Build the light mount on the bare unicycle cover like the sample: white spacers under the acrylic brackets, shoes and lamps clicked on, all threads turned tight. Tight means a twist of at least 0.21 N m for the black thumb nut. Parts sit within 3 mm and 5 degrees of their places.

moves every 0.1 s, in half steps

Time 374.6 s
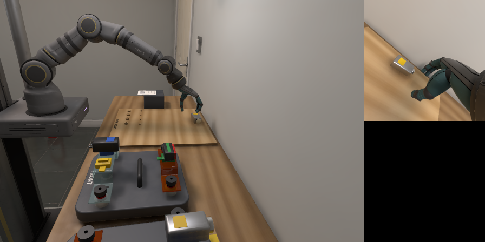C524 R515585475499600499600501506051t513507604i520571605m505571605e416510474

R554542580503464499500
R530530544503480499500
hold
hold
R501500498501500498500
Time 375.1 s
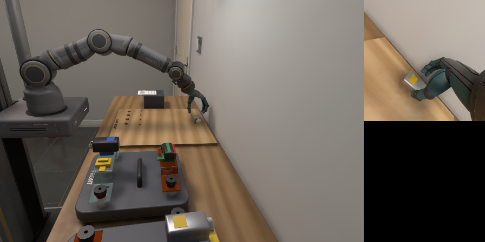C524 R522591486499600500597501523051t513507604i520571605m505571605e423520474

hold
hold
hold
R501514498t500506500i500495500m500495500
R503528499
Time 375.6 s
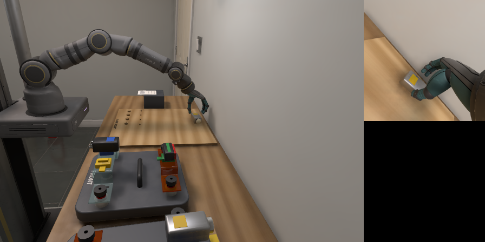C524 R522592486500600500597500522046t513510604i520569605m505569605e423520474

R503536499i500495500m500495500
R502532501t499504500i500495500m500495500
R500520500t499504500i500495500m500495500
R498512499i500495500m500495500
Rt500504500i500495500m500495500
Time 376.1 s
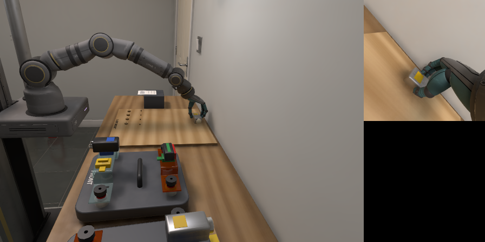C524 R522597486500600500597500522034t512515604i520562605m505562605e424523473

Rt500499500i500495500m501500500
Rt501504500i500499500m500499500
Rt501513498i499496499m500495498
Rt502522495i499492498m499491497
Rt502522494i499490497m500490496
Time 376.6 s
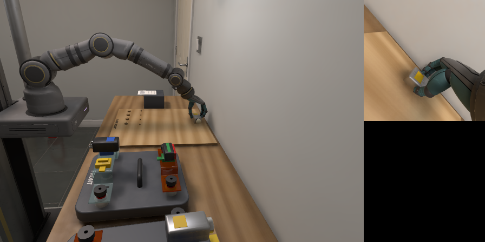C524 R522598486500600500597500522031t513517604i520561605m505561605e424523473

R500494500t502522494i499488497m500489496
R499484497
R490466481500506500500m499489497
R477450455500516500500
R456440416500532500500
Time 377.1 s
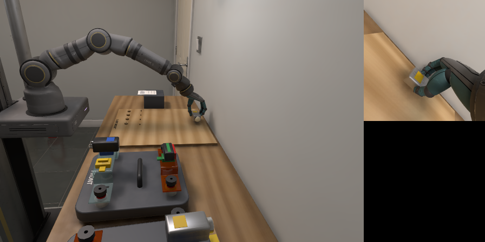C524 R520592482500600500598500518030t513517604i520560605m505560605e422519473

R436440384500544500500
R423444359500554500500
R417444348500558500500
R415444345500558500500
R415444345499558502500
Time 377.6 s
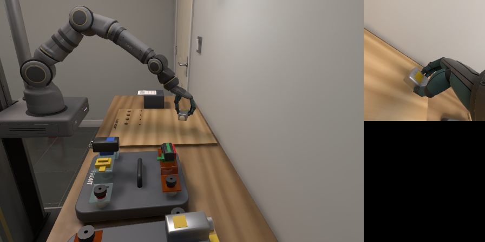C524 R506582457501600500599499484030t513517604i520560605m505560605e410502471

R415446345499558502500
R417450346499560502500
R417454346500560500500e469476503
R415458345500560500500
R417460346499560502500
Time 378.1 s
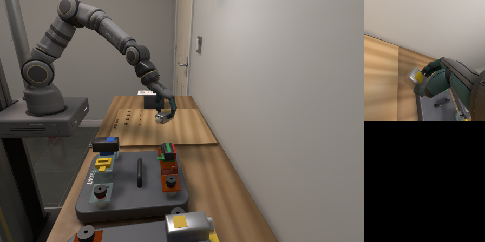C524 R487571422501600500581500442030t513517604i520560605m505560605e402494471

R417460346499560502500
R417458346499560502500
R417458346499558502500
R417466346500558500500
R417478346499558502500
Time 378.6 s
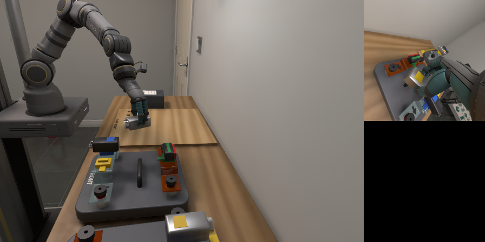C524 R470563390500600501551500414030t513517604i520560605m505560605e402494467

R418488347499558502500
R422494353499556502500
R435514379500546500500t501522494
R451532411498534499500
R471534449498520499500
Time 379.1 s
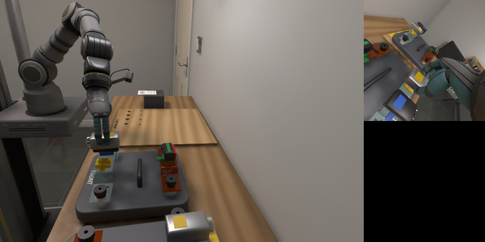C524 R456566364500600501519501402030t512517604i520560605m505560605e411500457

hold
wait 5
R502498501
hold
hold
R501512503502500501500
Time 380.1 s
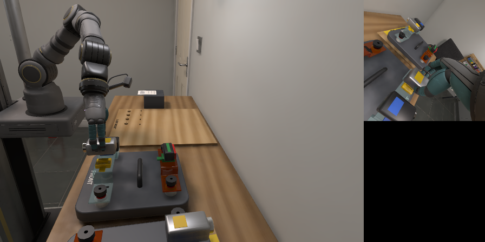C524 R455567363500600500516500401030t512517604i520560605m505560605e412502456

R501526503503502502500
R501534503
R499532502
R499524502
R500518500
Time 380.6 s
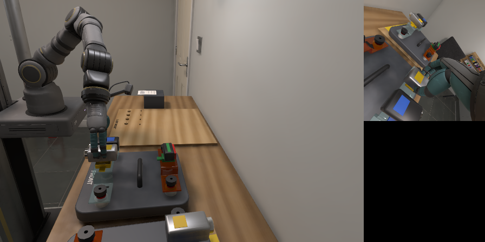C524 R455573363499600501515502401030t512517604i520560605m505560605e414504455

R500510500
hold
hold
hold
R500504500500498500500t502526492i498487497m500487496
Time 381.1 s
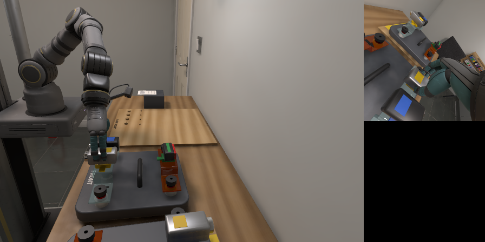C524 R455574363499600501515501401030t512517604i520560605m505560605e414504455

R500506500500496500500t504538484i498480494m499481492
R500510500t505540482i498479493m499480492
R502514501500496500500t505541481i498478493m499479491
R502520501
R502524501
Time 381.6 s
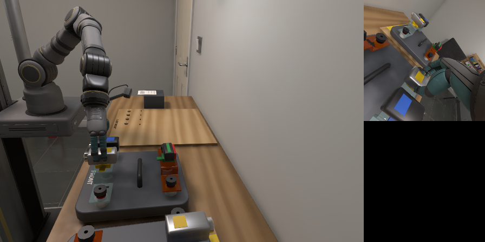C524 R455575363500600500518500402029t512518604i521560605m505560605e414504455

R502526501
R502530501
Re511514501
hold
hold
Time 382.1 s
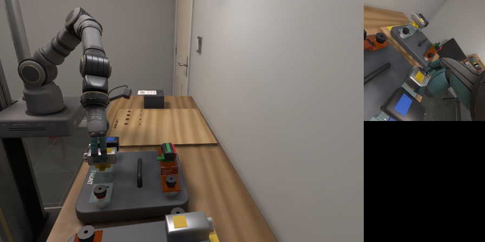C524 R455575363500600500518500402029t512518604i521559605m505560604e414504455

hold
hold
R502514501
R502502501
R502494501
R502490501
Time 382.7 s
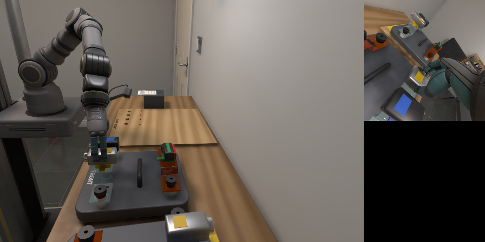C524 R455575363499600501518501402029t512518604i521560605m505560605e414504455

R502490501
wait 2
R499494502t504533488i498483495m500483494
R499498502t501512498i499494499m500494499
Rt500499500i500501500m500501500
Rt500499500i500501500
Rt500499500i500502500m500502500
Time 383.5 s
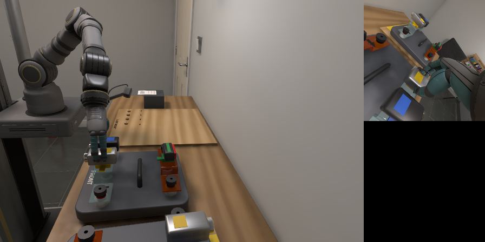C524 R455574363500600501518501402034t512515605i521562606m505562606e414504455

R502494501t500498500i500502500m500502500
R502466501t500494499i500505499m500505499
R500434500t501493499i500508499m500508499
R500416500t501496500i499505500m500505500
R500416500i499502500m500501500
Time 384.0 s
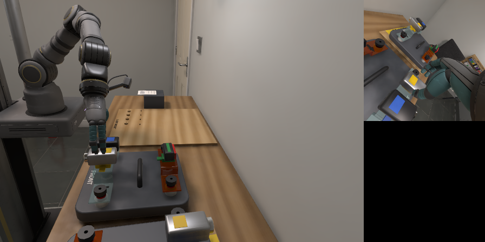C524 R455566363500600501518501402047t512509604i520569605m505569605e412502456

R500422500
R500424500t500501500i500499500
R500426500
R500428500
R500450500
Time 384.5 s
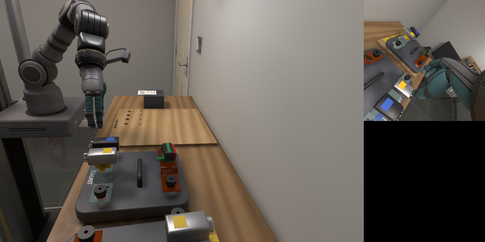C524 R455551363500600501518501402046t513510604i520568605m505568605e408499456

R500472500
hold
hold
hold
hold
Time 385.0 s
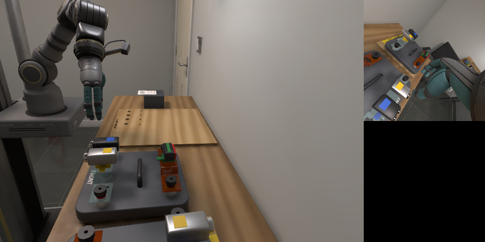C524 R455546363499600501518501402045t513510604i520568605m505568605e408498456

hold
hold
hold
hold
hold
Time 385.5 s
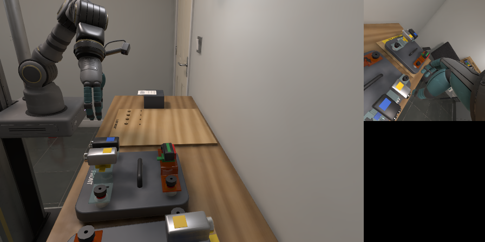C524 R455547363499600501518501402045t513510604i520568605m505568605e408498456

R500500500
done
